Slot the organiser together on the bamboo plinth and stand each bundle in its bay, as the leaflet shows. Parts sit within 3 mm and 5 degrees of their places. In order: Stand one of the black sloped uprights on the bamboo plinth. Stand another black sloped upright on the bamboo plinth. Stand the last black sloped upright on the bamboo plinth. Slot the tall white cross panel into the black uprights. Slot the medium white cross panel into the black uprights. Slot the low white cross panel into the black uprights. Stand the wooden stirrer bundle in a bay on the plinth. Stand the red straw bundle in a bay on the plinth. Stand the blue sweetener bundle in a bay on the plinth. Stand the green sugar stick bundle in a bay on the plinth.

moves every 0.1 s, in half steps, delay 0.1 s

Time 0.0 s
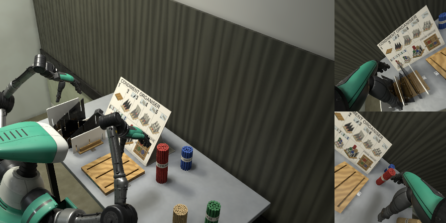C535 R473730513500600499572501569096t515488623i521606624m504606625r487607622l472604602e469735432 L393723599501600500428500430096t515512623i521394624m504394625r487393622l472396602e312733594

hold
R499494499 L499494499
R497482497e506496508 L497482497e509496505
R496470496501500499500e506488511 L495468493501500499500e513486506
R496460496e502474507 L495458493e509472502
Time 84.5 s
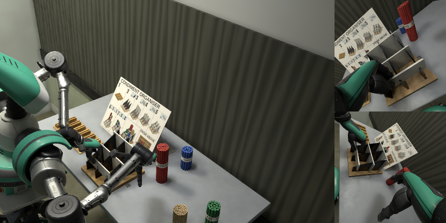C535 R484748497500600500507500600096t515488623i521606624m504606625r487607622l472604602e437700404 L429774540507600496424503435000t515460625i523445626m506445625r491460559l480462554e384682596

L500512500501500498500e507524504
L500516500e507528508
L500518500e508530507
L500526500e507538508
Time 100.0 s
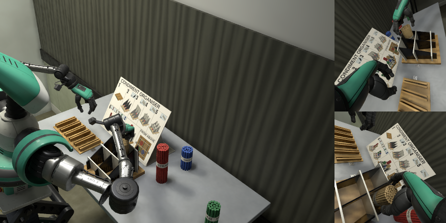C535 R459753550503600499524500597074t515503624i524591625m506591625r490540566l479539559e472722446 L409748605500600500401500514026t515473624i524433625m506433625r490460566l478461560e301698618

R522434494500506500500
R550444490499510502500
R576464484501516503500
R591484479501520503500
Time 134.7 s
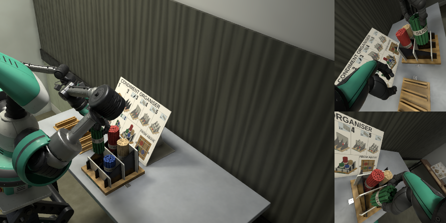C535 R433738552500600500599500484046t515513625i524573625m506575625r490543555l478542551e455662492 L409748605500600500401500514026t515473624i524433625m506433625r490460566l478461560e301699619

R505512503
R510530503497500501500
R508556502
R503576502
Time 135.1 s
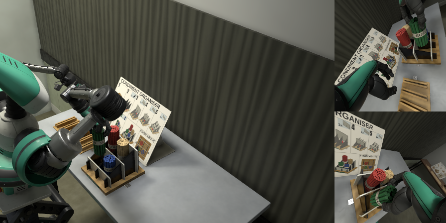C535 R434745552499600499599500484046t515513625i524573625m506575625r490543555l478542551e457665494 L409748605500600500401500514026t515473624i524433625m506433625r490460566l478461560e301699619

R500584500e501526538
R498580499
R498560499
R500540500
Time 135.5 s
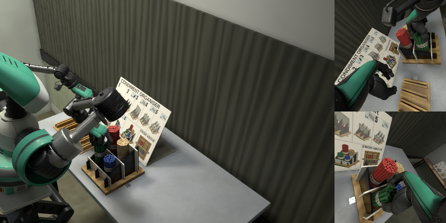C535 R434760552500600498599500485046t515513625i524573625m506575625r490543555l478542551e457669501 L409748605500600500401500514026t515473624i524433625m506433625r490460566l478461560e301699618

R500522500
R501510498
hold
hold
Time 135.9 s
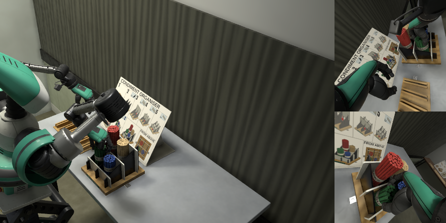C535 R434765552500600499599500484046t515513625i524573625m506575625r490543555l478542551e457672504 L409748605500600500401500514026t515473624i524433625m506433625r490460566l478461560e301699618

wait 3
R498502499
R498506499
R498508499
R500508500e508514502
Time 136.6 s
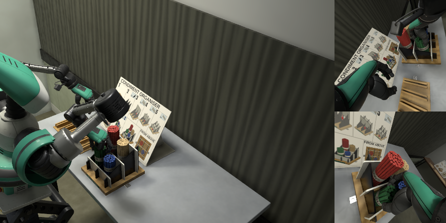C535 R434766552500600499599500484046t515513625i524573625m506575625r490543555l478542551e457673504 L409748605500600500401500514026t515473624i524433625m506433625r490460566l478461560e301699618

R500504500e509514501
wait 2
Rt500509499i500495499m500496499
Rt499500500i500499500m500499500
Rt500499500i500501500m500501500
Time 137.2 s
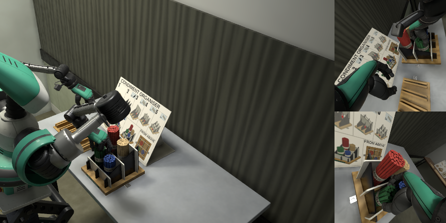C535 R434766552500600499599500484047t515512625i524573625m506576625r490543555l478542551e458675504 L409748605500600500401500514026t515473624i524433625m506433625r490460566l478461560e301699618

Rt500499500i500502500m500502500
Rt500499500i500503500m500503500
Rt500498500i500503500m500503500
Rt500493500i500511500m500508500r500498504l500499503
Rt500495500m500508500
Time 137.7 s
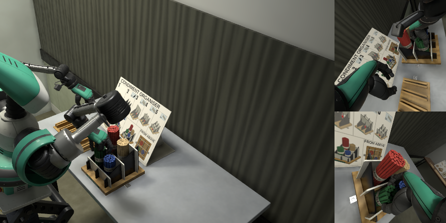C535 R434766552500600499599500484056t515508625i524578625m506580625r490543556l478542551e458675504 L409748605500600500401500514026t515473624i524433625m506433625r490460566l478461560e301699618

Rt500498500m500506500r500498507l501498506
Rt500501500r500500504l500499504
Rr500500503l500500503
Rt500501500r500500502l500500502
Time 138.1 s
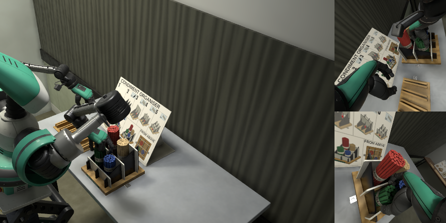C535 R434766552500600499599500484065t515506625i524586625m506586625r490541562l478540557e458675504 L409748605500600500401500514026t515473624i524433625m506433625r490460566l478461560e301699618

Rr500500502
Rr500500502
Rr500500502l501500501
R500492500
R500476500r500499501
R501452498r500499501l500499501
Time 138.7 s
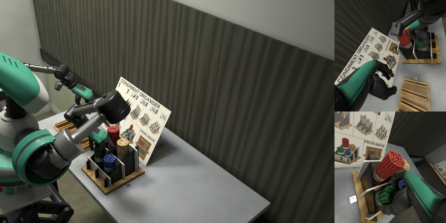C535 R434765552500600499599500484065t515507625i524586625m506586625r490541565l479540559e458675504 L409748605500600500401500514026t515473624i524433625m506433625r490460566l478461560e301699618

R501426498
R505410496500496500500
R514406487500492500500e501462438
R528410475500486500500e508468419
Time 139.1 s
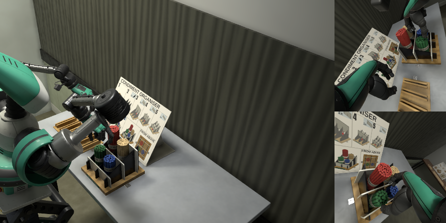C535 R435749552500600499599500486065t515507625i524586625m506586625r490540566l478539560e459669497 L409748605500600500401500514026t515473624i524433625m506433625r490460566l478461560e301699618

R544420463500478500500e521484396
R561436450498470499500e528504375
R574454441498464499500e528526359
R580464438498460499500e525550350
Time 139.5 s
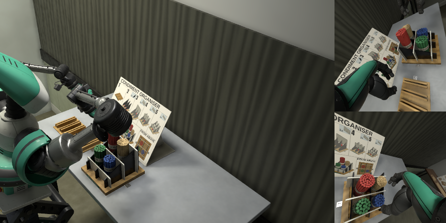C535 R448732541500600499600501509065t515507625i524586625m506586625r490540566l478539560e464667466 L409748605500600500401500514026t515473624i524433625m506433625r490460566l478461560e301699618

R581464436501460498500e512568348
R579466435501460498500e499584354
R579466435498460499500e487594370
R578466437498460499500e477596392
